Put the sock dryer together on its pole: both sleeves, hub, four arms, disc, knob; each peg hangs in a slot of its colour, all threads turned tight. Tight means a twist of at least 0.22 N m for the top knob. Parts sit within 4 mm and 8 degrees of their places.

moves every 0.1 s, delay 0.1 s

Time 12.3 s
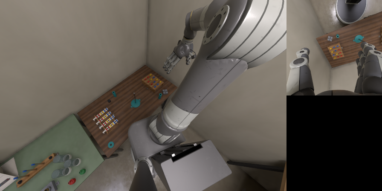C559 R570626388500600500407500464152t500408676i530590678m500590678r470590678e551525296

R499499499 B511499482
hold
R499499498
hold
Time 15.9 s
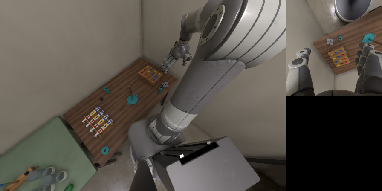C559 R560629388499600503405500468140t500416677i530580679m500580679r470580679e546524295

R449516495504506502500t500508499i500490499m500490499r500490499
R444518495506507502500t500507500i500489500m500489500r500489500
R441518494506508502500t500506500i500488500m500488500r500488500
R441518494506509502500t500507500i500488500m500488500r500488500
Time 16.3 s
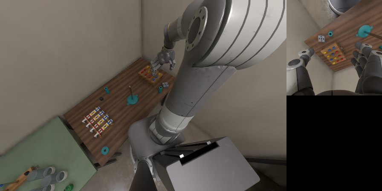C559 R536637385498599510402500479119t500425676i530568678m500568678r470568678e538522291

R442519495507509502500t500508500i500488500m500488500r500488500
R443519494507508502500t500508499i500488500m500488500r500488500
R446517494507508502500t500509499i500488500m500488500r500488500
R449516496506508502500t500509500i500488500m500488500r500488500
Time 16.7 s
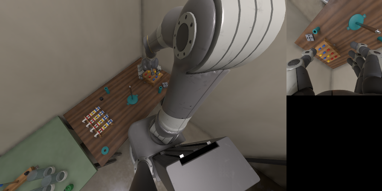C559 R511645383498598520400500492096t500434676i530553678m500553678r470553678e533522290

R452515496506508501500t500510500i500488500m500488500r500488500
R454515496506507501500t500511500i500488500m500488500r500488500
R455514496506506501500t500511500i500489500m500489500r500489500
R457514496506507501500t500511500i500495500m500495500r500495500e498506525
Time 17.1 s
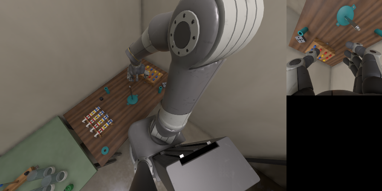C559 R491651382501596528400499504071t500445676i530539678m500539678r470539678e533523297

R458514497505507501500t500512500i500496500m500496500r500496500e496508528
R458513497505507500500t500512500e490509529
R457513496506507500500t500512500e483510529
R458513496506507500500t500505499i500496499m500496499r500496499
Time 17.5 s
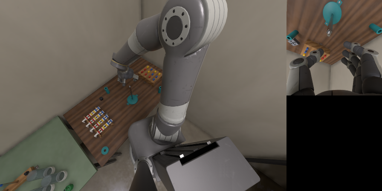C559 R472657380504593536401499515055t500457676i530536678m500536678r470536678e528527310

R457514496506507500500t500504500i500499500m500499500r500499500
R453515496506507499500t500506499i500497500m500497500r500497500
R449516495506508499500t500502500i500501500m500501500r500501500
R445518495506509499500i500501500m500501500r500501500
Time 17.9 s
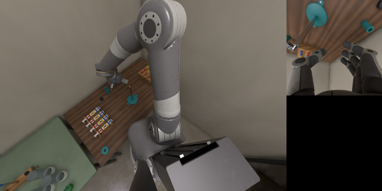C559 R452664378510590542403498526047t500463675i530534678m500534678r470534678e513535323

R443519495507509499500
R442519495507508498500e445536518
R442520494506507498500
R447522495505507499500
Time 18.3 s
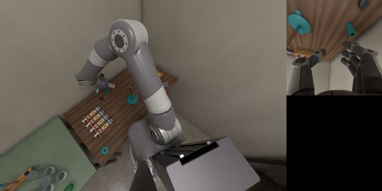C559 R426672376518586548408498538049t500462676i530535678m500535678r470535678e489551331

R453522496505506499500
R464524497504505499500
R475525499503503499500
R489521504
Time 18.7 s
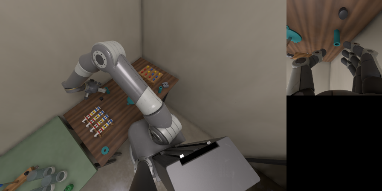C559 R410683375525582551411498546049t500462676i530535678m500535678r470535678e471566330

R500515507501500500500
R503508505
R502502502500500501500
hold
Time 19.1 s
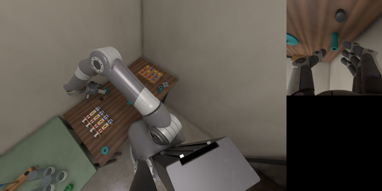C559 R410687377525582552411498546049t500462676i530535678m500535678r470535678e469569331

hold
R502504505
R504510509
R506516512e501511511
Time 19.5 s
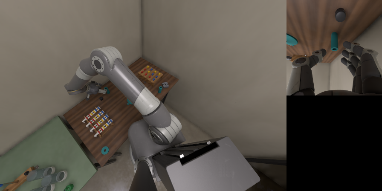C559 R410689379524582552411497546049t500462676i530535678m500535678r470535678e469570333

R506519513
R506519512
R505518510
R504513508
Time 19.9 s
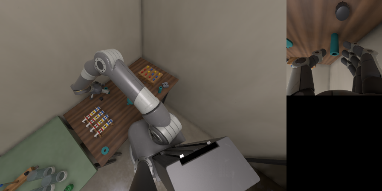C559 R413698384525582552411498546049t500462676i530535678m500535678r470535678e469576337

R503508506
R501503503
hold
hold
